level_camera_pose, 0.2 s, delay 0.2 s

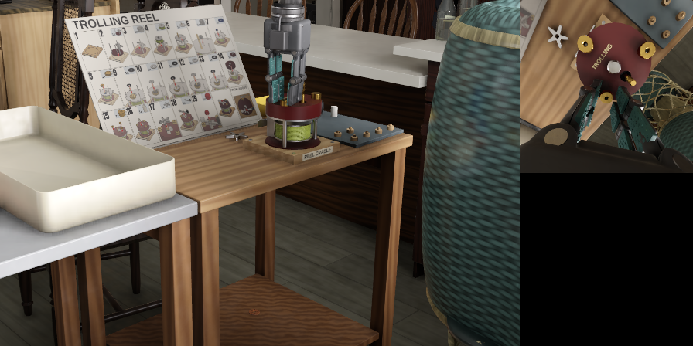R 55 341 1481, -1 100 0, 90 1 -44, 27. Camera 473, 0 33 95, 100 -1 0
R514585620499600500590501456027

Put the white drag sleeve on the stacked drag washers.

R516572625499600500592501461040
